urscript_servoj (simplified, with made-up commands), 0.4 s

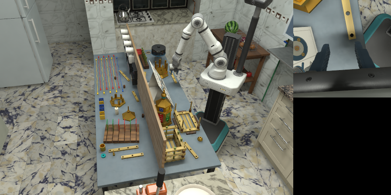R joints 66 32 134 -62 21 -46, 155 -383 131, -25 -19 -95, -63 77 1, 46. Torso joints 600. Base. Camera 1823 480 1369, -62 -45 -64, -58 81 0
servoj([1.1520, 0.5502, 2.3343, -1.0738, 0.3597, -0.8083])
rq_move(148)
set_torso([0.600])
set_base([0.000, 0.000, 0.0000])

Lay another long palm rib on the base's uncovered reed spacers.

servoj([1.4177, 0.6481, 2.2648, -1.4036, 0.2559, -0.8332])
set_base([0.000, 0.000, 0.0001])
